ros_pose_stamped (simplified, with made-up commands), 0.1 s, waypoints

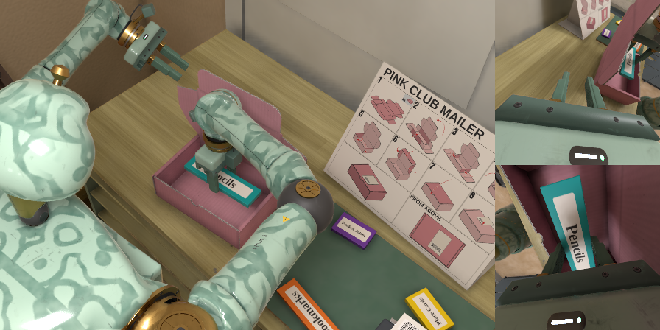R 468 39 103, 0 -1 -100, 100 0 0, 50. L 611 283 181, 23 -83 -51, -96 -27 0, 30. Base. Camera -123 -482 1118, 50 38 -78, 61 -79 0
right_pose: {position: {x: 0.4676, y: 0.0386, z: 0.1029}, orientation: {x: 0.708, y: 0.706, z: -0.003, w: 0.004}}
right_gripper: {position: 0.0498}
left_pose: {position: {x: 0.6113, y: 0.2832, z: 0.1810}, orientation: {x: 0.693, y: -0.522, z: 0.395, w: 0.300}}
left_gripper: {position: 0.0304}
base: {forward: 0.0000, left: 0.0000, turn_left: 0.000}

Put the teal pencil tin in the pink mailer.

right_pose: {position: {x: 0.4700, y: 0.0512, z: 0.0817}, orientation: {x: 0.730, y: 0.684, z: 0.000, w: 0.000}}
right_gripper: {position: 0.0481}
left_pose: {position: {x: 0.6113, y: 0.2812, z: 0.1820}, orientation: {x: 0.695, y: -0.522, z: 0.395, w: 0.299}}
base: {forward: -0.0001, left: -0.0002, turn_left: 0.000}
